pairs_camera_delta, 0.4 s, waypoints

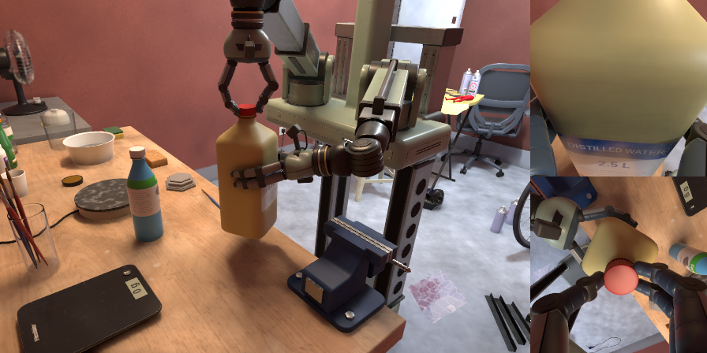R -35 -144 722, -2 90 43, -99 4 -13, 30, tips 0 -23 145, 12 24 146, -12 25 146. L -30 -19 776, -90 7 43, 38 -39 84, 105, tips 0 62 146, 12 -60 147, -12 -60 147. Camera 529, 1 -90 -43

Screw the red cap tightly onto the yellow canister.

R: position x=+0 y=+3 z=-1 rotation rx=-0.6 ry=+34.9 rz=+16.7 grip=-15 thumb thumb_x=+0 thumb_y=+21 thumb_z=-8 index index_x=+0 index_y=-17 index_z=-5 middle middle_x=+0 middle_y=-17 middle_z=-5 | L: position x=+0 y=-1 z=+0 rotation rx=+0.0 ry=-0.2 rz=+0.0 grip=-15 thumb thumb_x=+0 thumb_y=-24 thumb_z=+2 index index_x=+0 index_y=+21 index_z=+1 middle middle_x=+0 middle_y=+22 middle_z=+1
